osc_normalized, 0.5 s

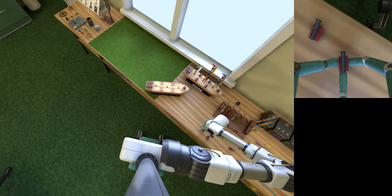R 293 -438 28, -1 0 -100, 51 86 0, 18, tips 0 -15 199, 14 9 199, -12 8 199. Base. Camera 29 0 1194, 35 8 -93, 21 -98 -1

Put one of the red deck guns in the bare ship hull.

[0.515, 0.566, 0.293, 0.052, -0.014, 0.046, 0.97, 0.000, 0.000, 0.000, 0.000, 0.000, 0.000, 0.000, 0.000, 0.000, 0.000, 0.000, 0.000]
